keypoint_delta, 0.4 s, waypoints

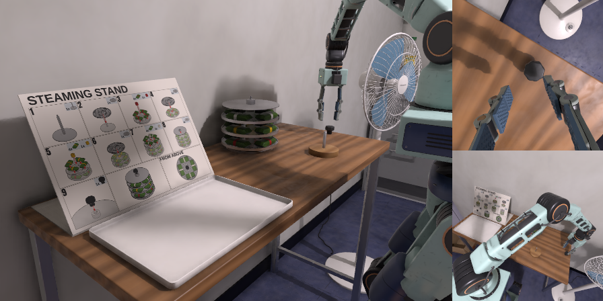R 414 296 1375, 0 100 -1, 100 0 9, 52. Base. Camera 379, 0 31 95, 100 -1 0

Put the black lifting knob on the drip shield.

R513517506501499503501499502
